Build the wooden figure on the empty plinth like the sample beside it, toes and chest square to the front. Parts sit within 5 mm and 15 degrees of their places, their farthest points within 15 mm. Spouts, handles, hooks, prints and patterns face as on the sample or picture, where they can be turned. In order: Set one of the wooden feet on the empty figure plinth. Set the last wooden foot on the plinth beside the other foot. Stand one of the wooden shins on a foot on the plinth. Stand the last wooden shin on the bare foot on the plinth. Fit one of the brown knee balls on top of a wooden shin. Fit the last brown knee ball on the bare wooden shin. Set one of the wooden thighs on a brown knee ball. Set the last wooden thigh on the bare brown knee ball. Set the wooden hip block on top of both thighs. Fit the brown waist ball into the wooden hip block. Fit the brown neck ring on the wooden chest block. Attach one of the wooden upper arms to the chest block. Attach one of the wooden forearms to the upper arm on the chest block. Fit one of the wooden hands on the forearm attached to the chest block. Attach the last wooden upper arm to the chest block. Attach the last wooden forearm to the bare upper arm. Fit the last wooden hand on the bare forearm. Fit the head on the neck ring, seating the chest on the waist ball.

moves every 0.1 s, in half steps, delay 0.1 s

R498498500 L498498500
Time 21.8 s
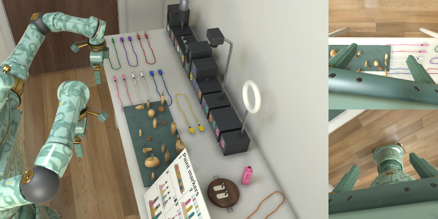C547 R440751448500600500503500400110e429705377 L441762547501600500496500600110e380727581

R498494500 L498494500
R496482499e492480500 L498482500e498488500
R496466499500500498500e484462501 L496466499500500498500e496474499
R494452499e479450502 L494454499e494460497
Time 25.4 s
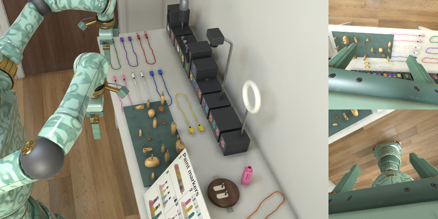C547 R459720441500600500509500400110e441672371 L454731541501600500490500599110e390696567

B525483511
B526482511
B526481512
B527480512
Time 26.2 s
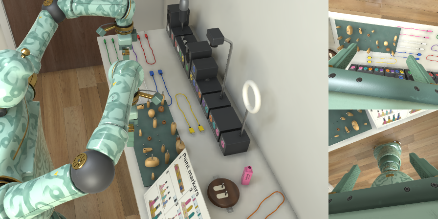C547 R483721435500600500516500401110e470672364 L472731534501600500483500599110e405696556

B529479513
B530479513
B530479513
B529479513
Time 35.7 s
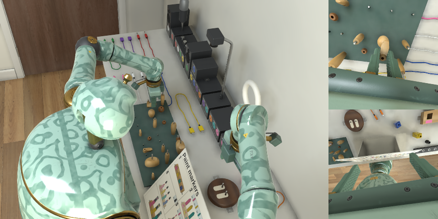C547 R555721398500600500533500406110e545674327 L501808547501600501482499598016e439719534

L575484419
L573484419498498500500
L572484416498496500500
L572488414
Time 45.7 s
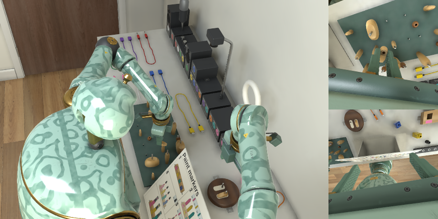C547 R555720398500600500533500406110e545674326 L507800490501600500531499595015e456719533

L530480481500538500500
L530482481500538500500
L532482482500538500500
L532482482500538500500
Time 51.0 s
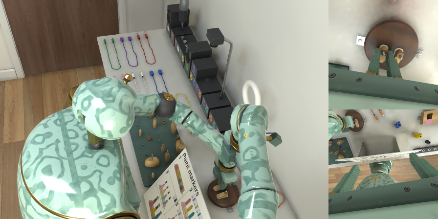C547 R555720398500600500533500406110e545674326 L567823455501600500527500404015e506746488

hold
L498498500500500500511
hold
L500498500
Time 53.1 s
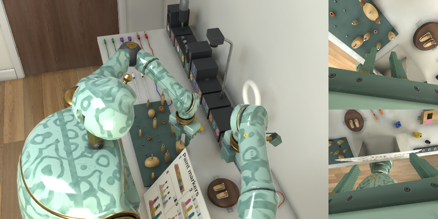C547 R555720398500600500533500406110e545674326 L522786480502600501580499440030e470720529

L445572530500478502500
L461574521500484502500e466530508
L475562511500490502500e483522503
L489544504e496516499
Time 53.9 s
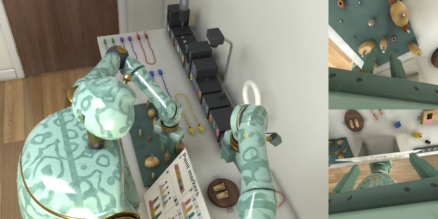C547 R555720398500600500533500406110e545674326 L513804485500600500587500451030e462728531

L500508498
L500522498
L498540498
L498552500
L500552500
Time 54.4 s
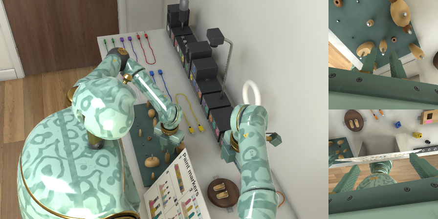C547 R555720398500600500533500406110e545674326 L513811485500600500587500451030e463732530

L500544500
L498532500
L498522500
L500510498
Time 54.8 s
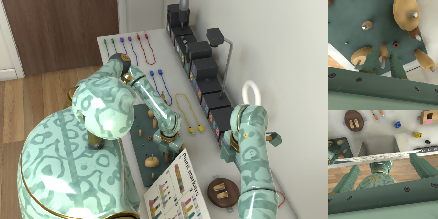C547 R555720398500600500533500406110e545674326 L513819485500600500587500451030e464736528

hold
L500500500
L498500500500500498470
hold
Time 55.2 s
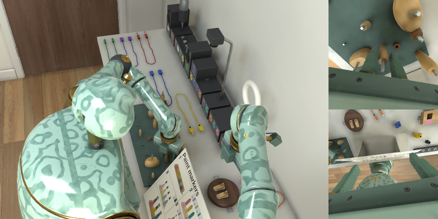C547 R555720398500600500533500406110e545674326 L513821485500600501587500451030e464736528

hold
L500498500
L500496500
L500488500
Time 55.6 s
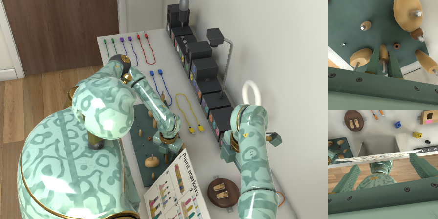C547 R555720398500600500533500406110e545674326 L513820485501600501587499451018e464736528

L500478500
L507458495500496502500
L516438489500492502500
L531426478500488500500
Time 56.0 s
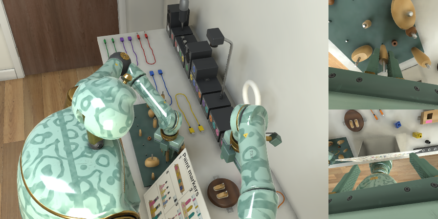C547 R555720398500600500533500406110e545674326 L515812484501600500588500453018e465732529

L545422470500484500500
L552420465500480500500
L556420464500478500500
L559424461502476500500
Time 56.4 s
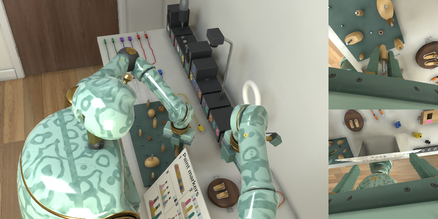C547 R555721398500600500533500406110e545674326 L526795477501600500594499466018e475724526

L561432457500476500500e568452464
L571450451500472500500
L577470448500470500500
L582494445500468500500
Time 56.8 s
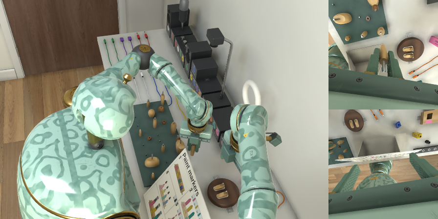C547 R555720398500600500533500406110e545674326 L541784466500600501599500486018e491716516

L582514445500468498500
L580534446500468498500
L576548448498470498500
L571556451499472496500
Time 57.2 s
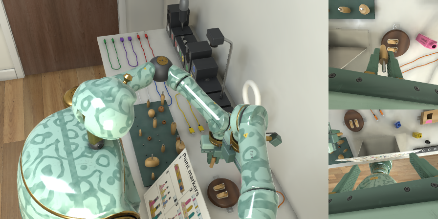C547 R555720398500600500533500406110e545674326 L558789455499600501599501510018e505720501

L566560456501474496500
L552560465500480498500
L538558475500486498500
L521544488501492496500
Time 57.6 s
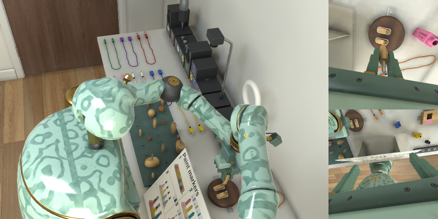C547 R555721398500600500533500406110e545674326 L570802447500600501597500526018e512729486

L507530497
L498516500
L498506502
hold
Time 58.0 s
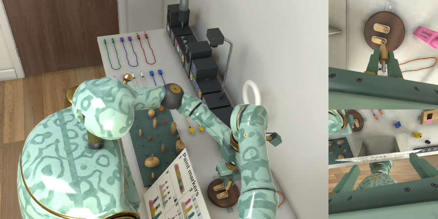C547 R555720398500600500533500406110e545674326 L571806446501600501596498527018e513731484

hold
hold
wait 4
L500510500
L500518498498500498500
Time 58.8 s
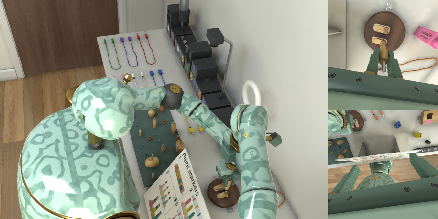C547 R555720398500600500533500406110e545674326 L571807446501600501596499527018e512732484

L500520498
L500518500500500498500
L498518500
L498520500
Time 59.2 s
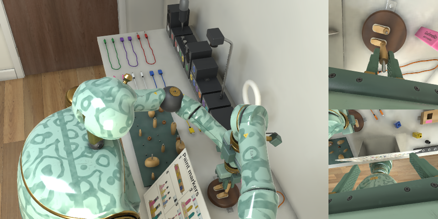C547 R555720398500600500533500406110e545674326 L571811446502600501596497527018e512735484

L498522500
R500500500 L498522500
hold
hold
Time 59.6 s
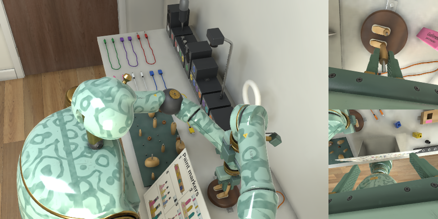C547 R555720398500600500533500406110e545674326 L571813446503600501596497527018e512736483

L498514502
hold
L498512500
L498506500
L498500500500500500510
L498498500
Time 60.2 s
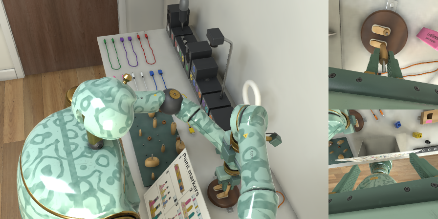C547 R555721398500600500533500406110e545674326 L571814446502600501596497527028e512736483

L500494500
L500484502
L498472502
L498448500
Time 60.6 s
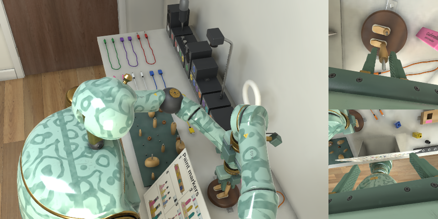C547 R555720398500600500533500406110e545674326 L571810446503600501596497527028e512734484

L498430502e503452517
L494430511
L485444524500500502503
L472468548
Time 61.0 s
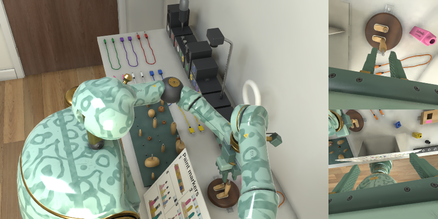C547 R555721397500600500533500406110e545674326 L569797449503600501596497527031e511725490

L463488574
L454500591
L451502596
L448502598
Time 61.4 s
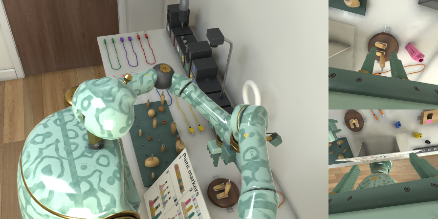C547 R555721398500600500533500406110e545674326 L560795467503600501596497527031e501724506

L448502600
L448504600
L448504598e432494554
L450502600
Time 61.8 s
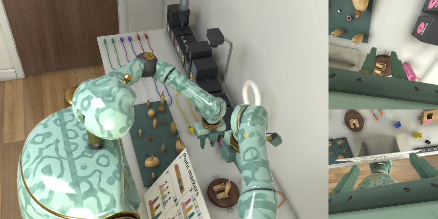C547 R555721398500600500533500406110e545674326 L549796488502600500596498527031e486723520

L450500600
L450502598
L448504598
L448502600500500502500
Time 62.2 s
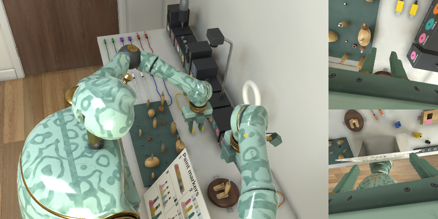C547 R555721398500600500533500406110e545674326 L538797510502600500596498527031e470723529

L450502598
L450502598
L450502598
L450502600
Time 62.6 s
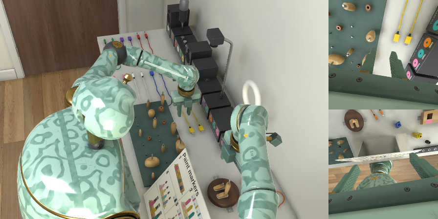C547 R555721398500600500533500406110e545674326 L527797532501600500596499527031e457724532

L450502598e464494507
L450502598
L450502598
L450502598
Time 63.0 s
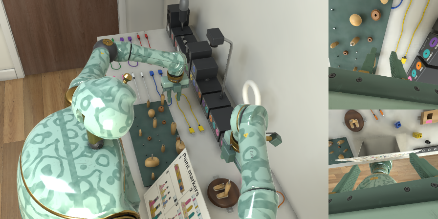C547 R555721398500600500533500406110e545674326 L516798553501600500596499527031e449723534

L453502593
L461510574
L473520554
L486526530
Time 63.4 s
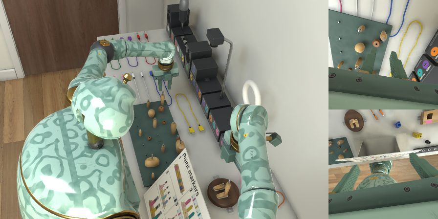C547 R555720398500600500533500406110e545674326 L508801570501600500596499527031e448725534

L496524509
L498514500
hold
hold
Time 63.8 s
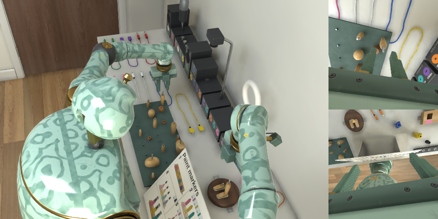C547 R555721398500600500533500406110e545674326 L507804571501600500596499527031e449726533

hold
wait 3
L502498498
hold
hold
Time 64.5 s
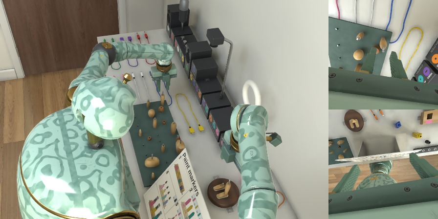C547 R555721398500600500533500406110e545674326 L507804571501600500596499527031e449726533

hold
L498510500
L498522500
L498540500
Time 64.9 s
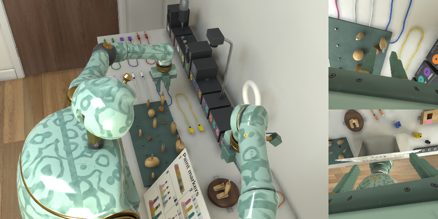C547 R555721398500600500533500406110e545674326 L507806571501600500596499527031e450727533

L500552500
L500552500
L498544500e519516496
L498532500
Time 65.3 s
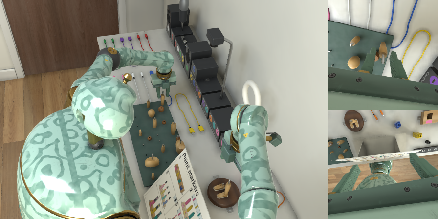C547 R555721398500600500533500406110e545674326 L507817571501600500596499527031e454732532

L500520500
hold
L500502500
hold
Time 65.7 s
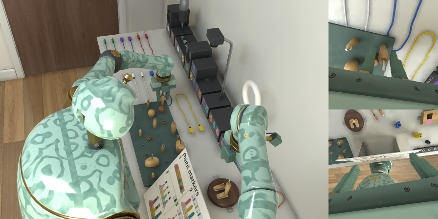C547 R555720398500600500533500406110e545674326 L507820571501600500596499527031e455733531

L498500500500500500469
hold
hold
hold
L500492498
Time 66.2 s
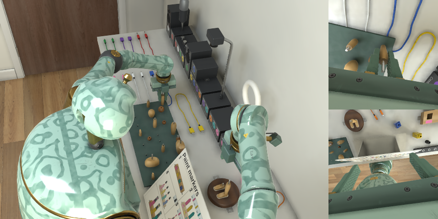C547 R555721398500600500533500406110e545674326 L507820571501600500596499527017e455733531

L500482500
L501470496
L507460487
L514462470
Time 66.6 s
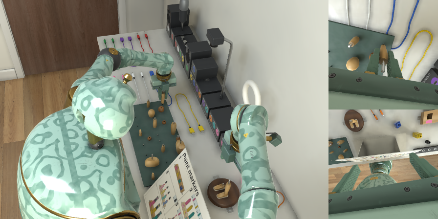C547 R555721398500600500533500406110e545674326 L508814570501600501596499527017e453730532

L527472446
L537482426500500502500
L546486413
L549488406
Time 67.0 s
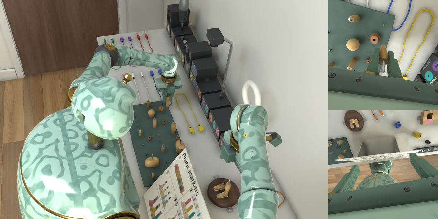C547 R555721398500600500533500406110e545674326 L516810555500600501596499527017e452728533

L549488404e525490497
L547488405e533490496
L549488406
L547490405
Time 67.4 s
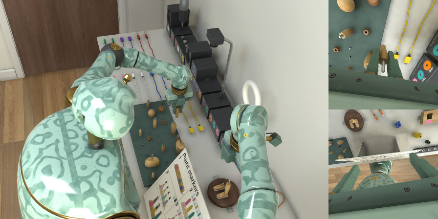C547 R555721398500600500533500406110e545674326 L526808535500600501596499527017e459726532

L549488406
L549490406
L549492406
L549492404
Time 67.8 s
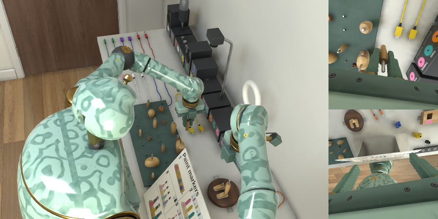C547 R555720398500600500533500406110e545674327 L537806514500600501596499527017e470727528

L549490406e565494470
L549490406
L547492405
L547492405
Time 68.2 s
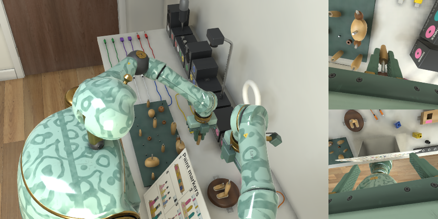C547 R555721398500600500533500406110e545674327 L548804494500600500596499527017e485726520

L549490406
L549490406
L549490406
L547492407
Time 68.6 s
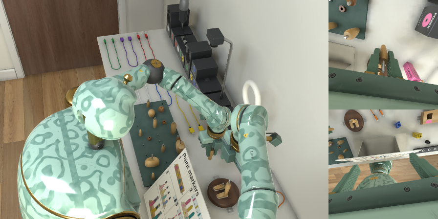C547 R555721398500600500533500406110e545674327 L559802473500600500596500527017e499727508

L544492411
L539498424e545498436
L530510443500500498500
L518518463
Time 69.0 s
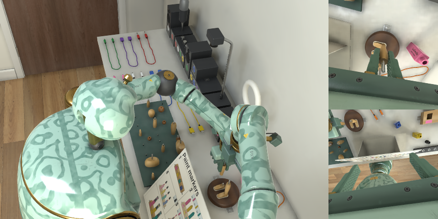C547 R555721397500600500533500406110e545674327 L567802457500600501596499527017e509727494

L507522485
L502518498
hold
L498502500
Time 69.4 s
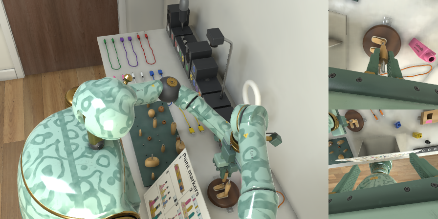C547 R555721398500600500533500406110e545674326 L569806455501600500596499527017e510730491

hold
hold
hold
L500508498
L500518498
